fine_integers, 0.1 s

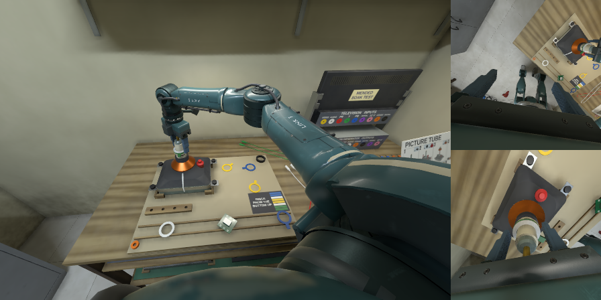R 607 -175 208, 1 0 -100, -96 -27 -1, 62. L 500 181 564, 0 0 -100, 0 -100 0, 110. Base. Head -34 39. Camera 100 -49 581, 64 -44 -62, -57 -82 0
60715,-17502,20833,-24977,18998,-110,6248,49976,18149,56439,31403,20,19,11000,0,0,0,-6021,6743

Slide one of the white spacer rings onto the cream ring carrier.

60742,-17639,21020,-24983,18992,-109,6850,49973,18148,56445,31402,20,19,11000,9,11,-1,-6008,6743
